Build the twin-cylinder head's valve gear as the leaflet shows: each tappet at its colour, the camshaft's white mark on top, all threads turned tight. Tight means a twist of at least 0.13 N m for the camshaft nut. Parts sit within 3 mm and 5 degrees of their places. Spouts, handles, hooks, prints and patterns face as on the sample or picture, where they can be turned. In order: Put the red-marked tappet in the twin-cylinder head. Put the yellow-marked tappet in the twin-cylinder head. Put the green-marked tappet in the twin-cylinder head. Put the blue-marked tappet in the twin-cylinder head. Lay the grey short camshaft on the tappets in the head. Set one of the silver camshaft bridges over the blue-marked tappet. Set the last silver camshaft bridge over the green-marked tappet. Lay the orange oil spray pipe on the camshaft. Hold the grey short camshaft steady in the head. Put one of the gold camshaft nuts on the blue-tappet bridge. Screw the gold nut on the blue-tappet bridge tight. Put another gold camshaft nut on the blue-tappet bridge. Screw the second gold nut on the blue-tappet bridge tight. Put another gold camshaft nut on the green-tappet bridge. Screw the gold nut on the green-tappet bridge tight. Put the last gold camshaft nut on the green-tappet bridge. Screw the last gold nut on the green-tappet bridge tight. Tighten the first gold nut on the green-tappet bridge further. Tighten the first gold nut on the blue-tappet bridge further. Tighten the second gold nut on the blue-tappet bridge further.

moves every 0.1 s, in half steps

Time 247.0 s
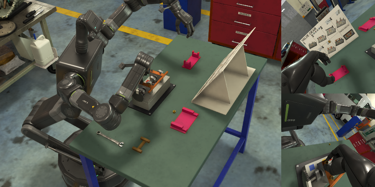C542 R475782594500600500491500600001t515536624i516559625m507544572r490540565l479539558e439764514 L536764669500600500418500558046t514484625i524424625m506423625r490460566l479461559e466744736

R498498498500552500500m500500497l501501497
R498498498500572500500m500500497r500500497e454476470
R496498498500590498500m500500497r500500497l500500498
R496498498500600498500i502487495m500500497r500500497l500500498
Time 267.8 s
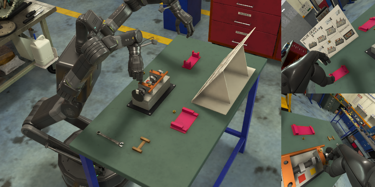C542 R474782595500600500516500401006t515532624i516561625m507545563r489542556l478541551e431709559 L536764669500600500418500558046t514484625i524424625m506423625r490460566l479461559e466744736

R500498498500386498500
R498498498500388500500e489536399
R498500498500388500500i500502500m500500503r500498503l501498502
R498500498502386500500t500499501m500499506r500498506l501498505
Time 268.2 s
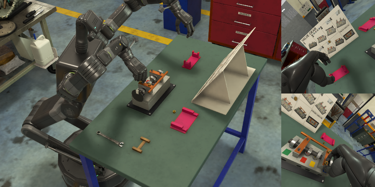C542 R474782594500600500584500446007t515531624i516561625m507545565r490541558l479540552e428716537 L536764669500600500418500558046t514484625i524424625m506423625r490460566l479461559e466744736

R498498498500386500500i499503500
R498498498500386500500t500499500m500498504l500500503
R498500498500386500500m500500502r500500502
R498500498500392500500m500500502r500500502l500500502e478582430
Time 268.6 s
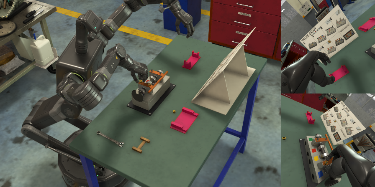C542 R474782594500600500597501526008t515530624i515564625m507544570r490540562l478540556e423733515 L536764669500600500418500558046t514484625i524424625m506423625r490460566l479461559e466744736

R500498500502398500500m500500502
R500498500502400500500m499499503r500500502e519596464
R498498500502398500500m499500502r500500502l501500502e550618482
R498500498500394500500m500500502
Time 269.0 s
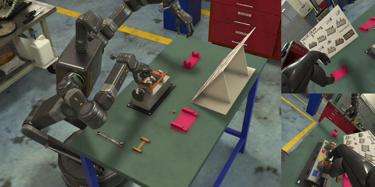C542 R474782594499600500554500584008t515530624i515564625m506543573r490540565l479539559e426753507 L536764669500600500418500558046t514484625i524424625m506423625r490460566l479461559e466744736

R500500500500390500500m500501502
R498498502500394500500r500500501
R496500502500408500500
R498498500500436500500
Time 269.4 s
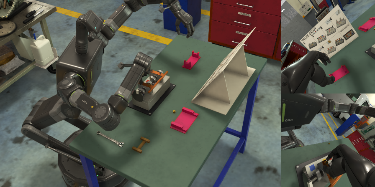C542 R474782594499600500487500599009t515530624i515564625m506544574r490540566l479539559e438763513 L536764669500600500418500558046t514484625i524424625m506423625r490460566l479461559e466744736

R498498500500470500500
hold
hold
hold
Rt500503500i501495500
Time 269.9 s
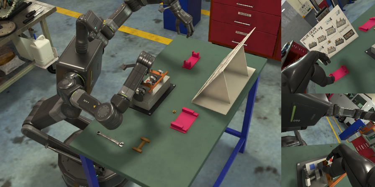C542 R474782594499600500480500598009t515530624i515564625m506544574r490540566l479539559e441764515 L536764669500600500418500558046t514484625i524424625m506423625r490460566l479461559e466744736

R498500500500504500500
R498500500500508500500t500503501i501495500
R498498498500510500500t500503501
R498498498500518500500t500502500i500496499
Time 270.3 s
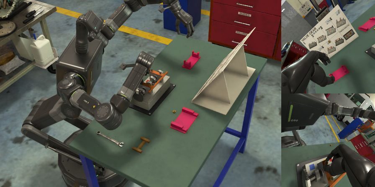C542 R475782594499600500484500599003t515533625i516560626m506544574r490540566l479539559e440764515 L536764669500600500418500558046t514484625i524424625m506423625r490460566l479461559e466744736

R498498498500532498500t501507497i501491497m500500497r500500498l500500498e475488482
R498500498500554498500t501507497i501490497r500500497
R496498498500572500500i501491497m500500497l501500497
R496498498500588500500t501511497i502486496m500500497r500500497
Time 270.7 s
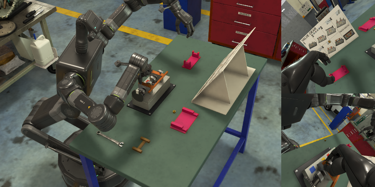C542 R475782594499600500520501598001t515535624i516558625m506544572r490540564l479539557e433761510 L536764669500600500418500558046t514484625i524424625m506423625r490460566l479461559e466744736

R496498498500600498500t501512496i502485495m500500497r500500497l501501498e452454480
R496498498500604498500m500500497l500500498
R496498498500606500500t501510497i502488495m500500497r500500497l500500498
R496498498500606500500t502508498i502489496m500500497l500500498
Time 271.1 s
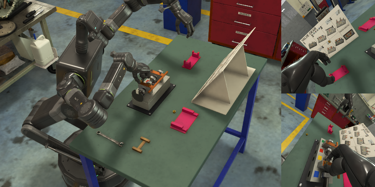C542 R474782594499600500581501559001t515535624i516558626m506544568r490540561l479540555e426751508 L536764669500600500418500558046t514484625i524424625m506423625r490460566l479461559e466744736

R496498498500610498500t502506499i502490497m500500497r500501497l500501498e516424546
R498498496498612498500t502507498m500500497l500501498
R499498494498616500500t502507498i501490497m500500497r500501498l500501498e539414586
R499498490498618500500t502505498i500492497r500501499
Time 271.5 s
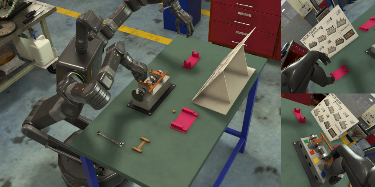C542 R475782596500600502599500483000t514536624i518558626m506544564r490541558l478541552e432734521 L536764670500600500418500558046t514484625i524424625m506423625r490460566l479461559e466744736

R495498488496618502500t501499501i499500500m500498508r500499505l501497505e533424605
R491498485496618502500i498502500m500497509r500499505l501498508e519422610
R487496483496618502500m500499508e502422613
R483496482496618504500i497505500m500501504r500500502e505444605
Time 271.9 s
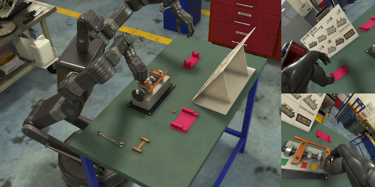C542 R475782595501600502553501415000t515535625i518556625m506542572r490540562l479539559e435719542 L536764670500600500418500558046t514484625i524424625m506423625r490460566l479461559e466743736

R491498493498618502500i497504501r500500502e518472594
R500500500498618502500t499502499i498500500r500500502e512478587
R502500502498618502500t500503499i500499500m500501501r500500502
R500498502498606502500t501504499r500500502e496480570
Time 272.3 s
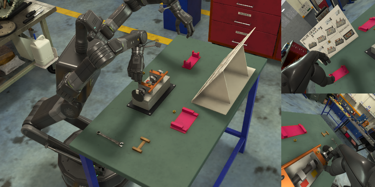C542 R474782594500600500470500404003t513533625i516560626m506543574r490540564l479539560e437713559 L536764669500600500418500558046t514484625i524424625m506423625r490460566l479461559e466744736

R498498498498590502500t502504499e472464590
R498494498500562498500i500499500e465464583
R496494500500530498500t501504500
R496498498i500498500
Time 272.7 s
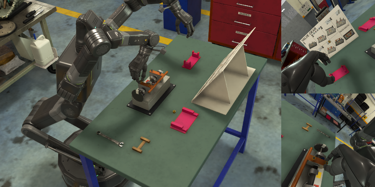C542 R474782595500600499430500429002t515535624i516560626m506544575r490540566l479539560e432708573 L536764669500600500418500558046t514484625i524424625m506423625r490460566l479461559e466744736

Rt501504499
Ri500498499
R498498498500492500500t501499499i500503499
R496496498500480500500t501497499i499505499e503504486
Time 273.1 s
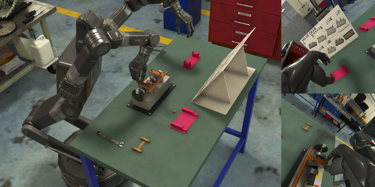C542 R474782595500600499431499427002t515534624i516559625m506544575r490540566l479539560e432708573 L536764669500600500418500558046t514484625i524424625m506423625r490460566l479461559e466744736

R496496498502456500500t501496499i499505499e511510461
R496498498502428500500i500503500e506508452
R498498498500408498500t500498500
R498500500500396500500
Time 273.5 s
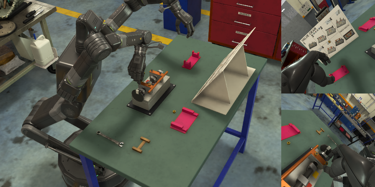C542 R474782594500600500472500404008t516531623i515564625m506544575r490540566l479539560e432708564 L536764669500600500418500558046t514484625i524424625m506423625r490460566l479461559e466744736

R498498500500392500500e490510431
R498498498500390500500t499499501
R498498496502392500500
R498498498500392500500e491538399
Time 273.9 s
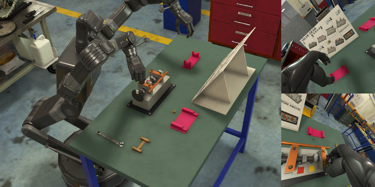C542 R474782594500600500550500413009t515529624i516564625m506544575r490540566l479539560e428711548 L536764669500600500418500558046t514484625i524424625m506423625r490460566l479461559e466744736

R496498500500392500500
R498500500502392500500
R498500498502392500500
R498498498500392500500
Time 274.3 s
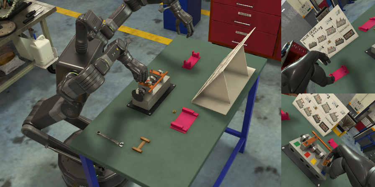C542 R474782594499600500597501475010t515529625i516564625m506544575r490540566l479539560e425724525 L536764669500600500418500558046t514484625i524424625m506423625r490460566l479461559e466744736

R498498498500394498500
R498498500502394500500e476582428
R498500498502400500500
R500498498500414500500
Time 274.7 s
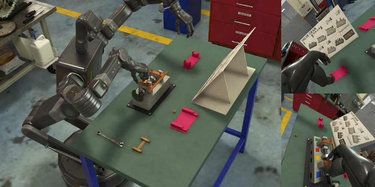C542 R474782594499600500587500548010t515529625i516564625m506544575r490540566l479539560e421741510 L536764669500600500418500558046t514484625i524424625m506423625r490460566l479461559e466744736

R500498500500438498500
R498498500502468500500
hold
R498498500500500500500
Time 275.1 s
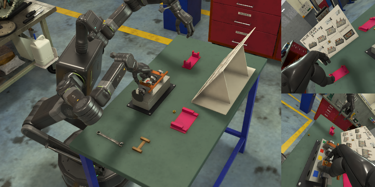C542 R474782594500600501570500572009t515529625i516564625m506544575r490540566l479539560e422747508 L536764669500600500418500558046t514484625i524424625m506423625r490460566l479461559e466744736

hold
hold
R496500500500502500500t500506500i500497501
R496500500500504500500
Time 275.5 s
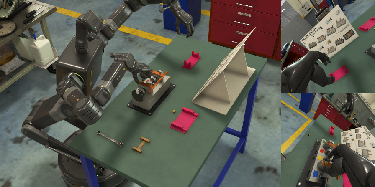C542 R475782594500600500571500571008t515530625i516564625m506544575r490540566l479539560e422746508 L536764669500600500418500558046t514484625i524424625m506423625r490460566l479461559e466744736

R496500500500506500500i500495500
R498498500500510500500t500504499i500495499m500500499e496490502
R498498500500520500500t500501500i500498500e494480505
R498498500500534500500i500498500
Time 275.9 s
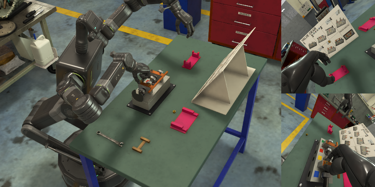C542 R474782594500600500576500564002t515535625i516560626m507544574r490540566l479539560e421744508 L536764669500600500418500558046t514484625i524424625m506423625r490460566l479461559e466744736

R496498500500554500500
R496498500500572500500
R498498498498590500500t501502499i500497499e512430551
R498498498498602500500
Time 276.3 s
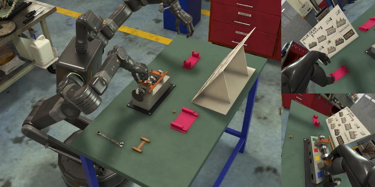C542 R474782595499600501598500520004t514534625i516562627m507544574r490540566l479539560e422734515 L536764669500600500418500558046t514484625i524424625m506423625r490460566l479461559e466744736

R498498496498610500500i500494498e528416591
R497498492498616500500t501502499i500493497
R495498488498620500500i500492497e532432611
R491498483498624502500t500501500e532446613
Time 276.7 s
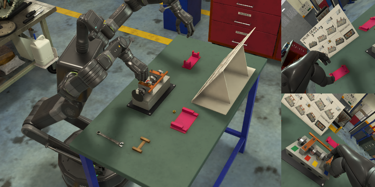C542 R476782597501600502582500443001t515536624i518560626m507544574r490540566l479539560e429718535 L537765670500600500418500558046t514484625i524424625m506423625r490460566l479461559e466744736

R485496483498624502500i499493498e531462607
R481496486498620502500t499499501i498497500e530478595
R492500497498606502500t499503499i499499500e531492579
R498500502498586502500t498511497i501495498m500500498r500500498l500500498e527500557
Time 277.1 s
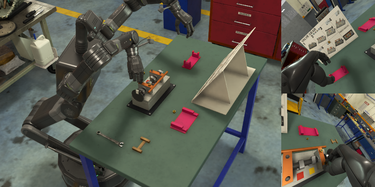C542 R474782594501600500512500401003t516532625i516556625m507544574r490540566l479539560e433712554 L536764668500600500419500558046t514484625i524424625m506423625r490460566l479461559e466744736

R500500502500554502500t499512496i501495497m500500497r500500497
Rt501508498i501497499m500500497l501500497
R498498498500504500500t502504499i500498499m500500497r500500497
Rt503505499i500496499m500500497r500500497l500500498
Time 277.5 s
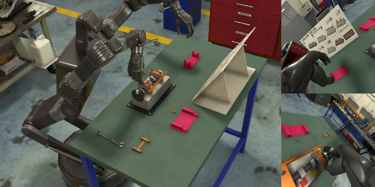C542 R474782594500600500488500401001t514534624i516558625m507544570r490540563l479539557e436713558 L536764669500600500418500558046t514484625i524424625m506423625r490460566l479461559e466744736

Rt502504499i500496499l500500498
Rt501502500i501499500m500499500r500500501l500500499
R498496500502500500500t499500500i501500500m500500502l500500501
Rt500499500i500501500
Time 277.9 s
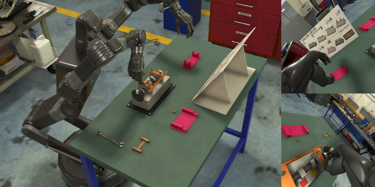C542 R474782594500600500488500401002t514534625i517559625m507544570r490540562l479539555e436713558 L536764669500600500418500558046t514484625i524424625m506423625r490460566l479461559e466744736

R498496498t500498500i500502500
R498490498t500497500i499502500
R498480498t500495500i499505500l501500501
R505478492500486500500t501496500m500500502r500500502l500500502
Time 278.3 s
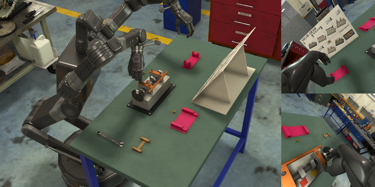C542 R474780594500600500488500401007t513531625i516561625m507544571r490540563l479539557e435712558 L536764669500600500418500558046t514484625i524424625m506423625r490460566l479461559e466744736

R517478485500470500500
R530486477500454500500r500500502l500500502
R537492471500446500500i500501500m500500502r500500502
R541496471500440498500t501500500e490514453
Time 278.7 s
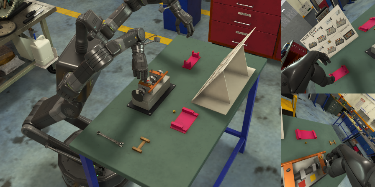C542 R480777590499600500518500402011t514528625i516564625m507544573r490540565l479539559e434714551 L536764669500600500418500558046t514484625i524424625m506423625r490460566l479461559e466744736

R541498471500440498500e488514451
R539498471500440498500e489520447
R539498471500440500500e489524443
R539504471500440500500
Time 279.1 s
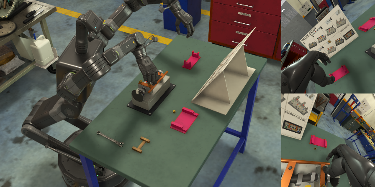C542 R490777585500600500558500419011t515528625i516565625m507544574r490540566l479539559e432718539 L536764669500600500418500558046t514484625i524424625m506423625r490460566l479461559e466744736

R541508469500440498500
R541520469500440498500
R541532471500440500500
R541544471500440500500e495554443
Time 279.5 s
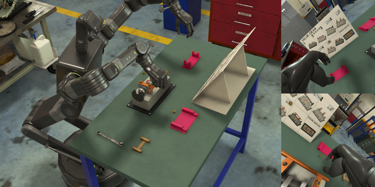C542 R499781579500600500588500452011t515528625i516565625m507544574r490540566l479539559e430727526 L536764669500600500418500558046t514484625i524424625m506423625r490460566l479461559e466744736

R541552471500440500500e493556445
R539558471502440498500e494562449
R539560469502440498500
R537558471500444498500
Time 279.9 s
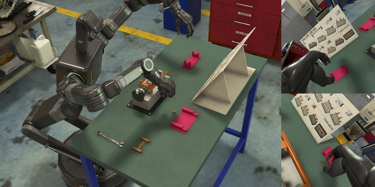C542 R508793573500600500600500494011t515528625i516565625m507544574r490540566l479539559e429740516 L536764669500600500418500558046t514484625i524424625m506423625r490460566l479461559e466744736

R536556473500446500500
R530548481500456500500
R521542484500468498500
R511530491500480498500
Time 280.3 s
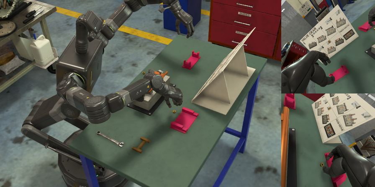C542 R515804568500600500597500526011t515528625i516565625m507544574r490540566l479539559e431751511 L536764669500600500418500558046t514484625i524424625m506423625r490460566l479461559e466744736

R502518496
R498508500
R496504500
R496502500
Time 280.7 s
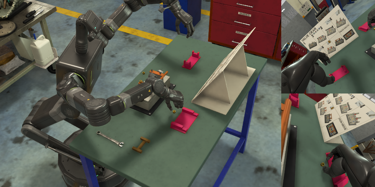C542 R516807568500600500596500529011t515528625i516565625m507544574r490540566l479539559e431753511 L536764669500600500418500558046t514484625i524424625m506423625r490460566l479461559e466744736

Re504492504
hold
hold
R498498500
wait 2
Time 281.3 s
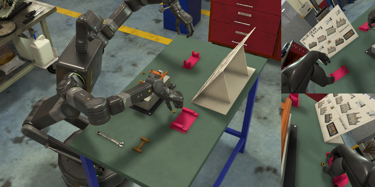C542 R516808568500600500596500529011t515528625i516565625m507544574r490540566l479539559e431752511 L536764669500600500418500558046t514484625i524424625m506423625r490460566l479461559e466744736

hold
hold
R496496500
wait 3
R498498500500496500500
R498500500500490500500
